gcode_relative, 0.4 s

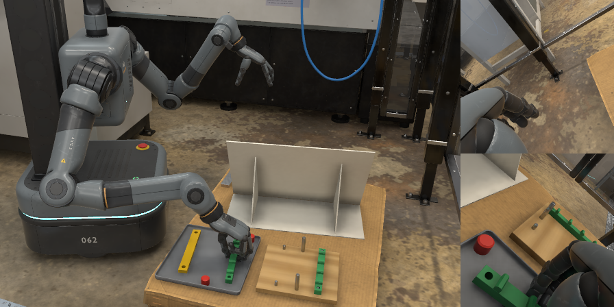R 439 -418 173, 0 0 -100, 98 -21 0, 15, tips 17 28 123, 25 59 124, 6 60 124, -13 40 67. L 553 222 457, 0 0 -100, -100 0 0, 96, tips 17 13 122, 29 -106 123, 6 -107 125, -18 -107 121. Base. Camera 346 -1506 1000, 6 90 -43, 100 -7 1

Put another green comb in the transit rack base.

T1 G91 G1 X44.8 Y-12.7 Z34.8 A-0.4 B-0.2 C-1.9 S0.0
T1 M100 (thumb) 3.0 23.7 -10.3
T1 M100 (index) -1.0 -13.3 -4.6
T1 M100 (middle) 0.0 -12.7 -6.0
T1 M100 (ring) 0.2 -0.1 -4.9
